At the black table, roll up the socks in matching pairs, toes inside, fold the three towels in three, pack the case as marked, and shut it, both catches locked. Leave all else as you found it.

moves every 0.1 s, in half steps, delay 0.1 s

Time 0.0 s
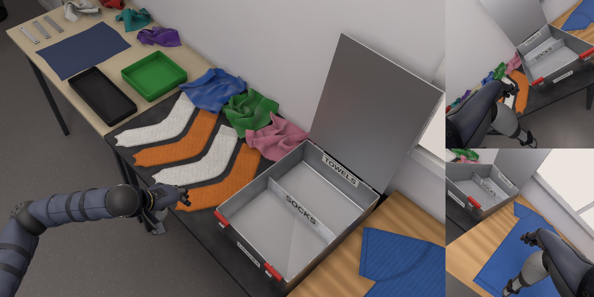C552 R544749295500600500567500574096t515488623i521606624m504606625r487607622l472604602e532736204 L461746386500600500433500426096t515512623i521394624m504394625r487393622l472396602e374734378

hold
L485490514500492500500
L465474536500478500500
L452462552500470500500
L447460556500468500500
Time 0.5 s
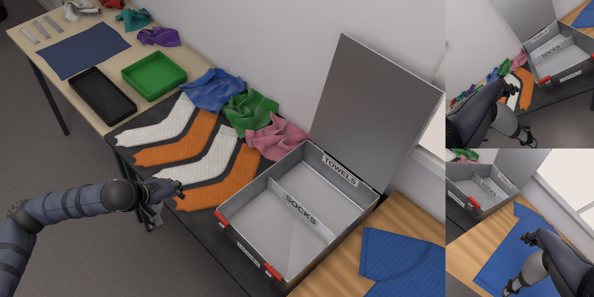C552 R545749295500600500567500574096t515488623i521606624m504606625r487607622l472604602e532736204 L457742391500600500441500419096t515512623i521394624m504394625r487393622l472396602e372733378

L448460554500468500500
L448460554500468500500
L448460554500468500500e479464502
L447460556502466501500e472454502
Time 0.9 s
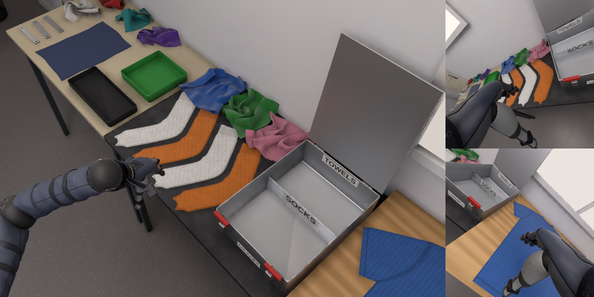C552 R544749295500600500567500574096t515488623i521606624m504606625r487607622l472604602e532736204 L446734402500600500462500408096t515512623i521394624m504394625r487393622l472396602e367728379

L447460556502468501500e477458501
Re500502500 L448462554500468500500e480462498
L449462552500468500500e484464499
L448460554500468500500e490468498
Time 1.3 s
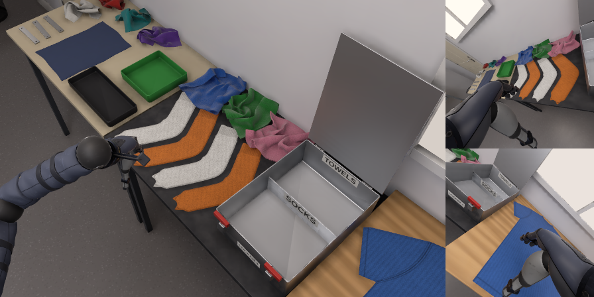C552 R544749295500600500567500574096t515488623i521606624m504606625r487607622l472604602e532736204 L434725414500600500485500401096t515512623i521394624m504394625r487393622l472396602e362720379

L448460554502468501500e492466497
L448460554502468501500e491462496
L448460554500468500500e500462497
L447462556500468500500e507474497
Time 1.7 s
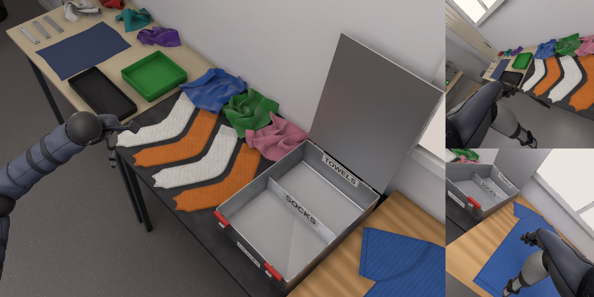C552 R544749295500600500567500574096t515488623i521606624m504606625r487607622l472604602e532736204 L423717425500600500509500400096t515512623i521394624m504394625r487393622l472396602e360712378

L450462555502468501500e514472498
L451462553502468501500e517468497
L461470539502476501500
L481486516
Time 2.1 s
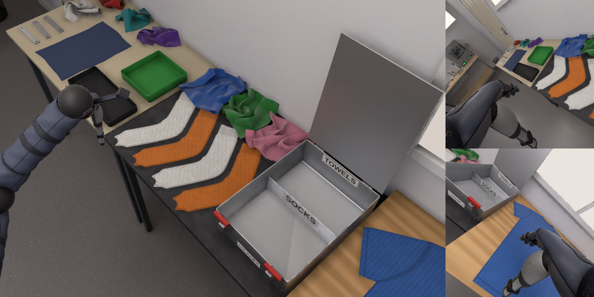C552 R544749295500600500567500574096t515488623i521606624m504606625r487607622l472604602e532737204 L412709437500600499532499405096t515512623i521394624m504394625r487393622l472396602e362706378

hold
L500500500500500500500
hold
hold
